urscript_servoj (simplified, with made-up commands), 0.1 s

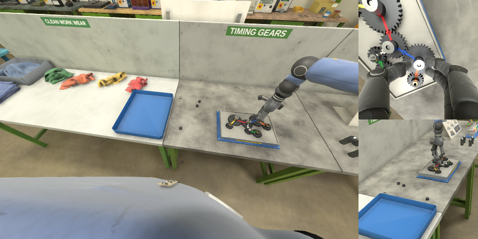R joints 95 46 -108 101 -76 0 164, 763 -313 73, 0 0 -100, 94 -34 0, 32, tips 0 -28 176, 15 25 177, -15 28 178. Torso joints 722. Base. Camera 126 19 719, 55 21 -81, 35 -93 -1
servoj([1.6545, 0.8111, -1.8773, 1.7561, -1.3179, 0.0064, 2.8595])
rq_move(201)
set_thumb([0.000, -0.028, 0.176])
set_index([0.015, 0.025, 0.177])
set_middle([-0.015, 0.028, 0.178])
set_torso([0.722])
set_base([0.000, 0.000, 0.0000])

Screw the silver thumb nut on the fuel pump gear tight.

servoj([1.6552, 0.8085, -1.8777, 1.7562, -1.3172, 0.0060, 2.8590])
rq_move(198)
set_index([0.015, 0.029, 0.178])
set_middle([-0.015, 0.027, 0.178])
